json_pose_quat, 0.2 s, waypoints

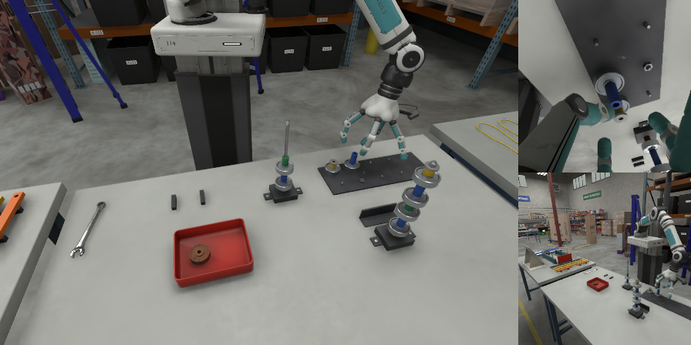R 310 541 88, 18 -23 -96, 58 -76 29, 68, tips 0 3 139, 110 -36 130, 36 49 147, -36 49 147, -111 -36 129. Base. Camera 999 274 575, -74 -6 -67, -7 100 -1
{"arm": {"position": [0.310, 0.541, 0.088], "rotation": [0.141, 0.937, 0.315, 0.047], "gripper": 0.068, "thumb": [0.000, 0.003, 0.139], "index": [0.110, -0.036, 0.130], "middle": [0.036, 0.049, 0.147], "ring": [-0.036, 0.049, 0.147], "little": [-0.111, -0.036, 0.129]}, "base": [0.000, 0.000, 0.000]}

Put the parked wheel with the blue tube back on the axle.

{"arm": {"position": [0.305, 0.550, 0.055], "rotation": [0.137, 0.938, 0.315, 0.043], "gripper": 0.067, "index": [0.111, -0.036, 0.129], "little": [-0.112, -0.037, 0.129]}}
